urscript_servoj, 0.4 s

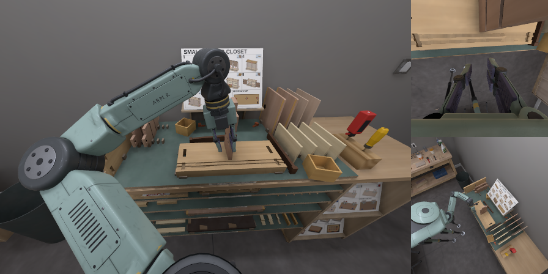R joints -55 105 56 115 -124 -99 110, 586 -92 210, 1 -23 -97, -3 -97 23, 32. Torso joints 614. Base. Camera 243 -5 507, 80 -4 -60, -6 -100 0
servoj([-0.9596, 1.8377, 0.9785, 2.0041, -2.1669, -1.7308, 1.9147])
rq_move(188)
set_torso([0.614])
set_base([0.000, 0.000, 0.0000])

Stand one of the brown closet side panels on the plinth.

servoj([-0.9599, 1.8375, 0.9788, 2.0030, -2.1673, -1.7318, 1.9156])
set_base([0.006, 0.015, 0.0000])
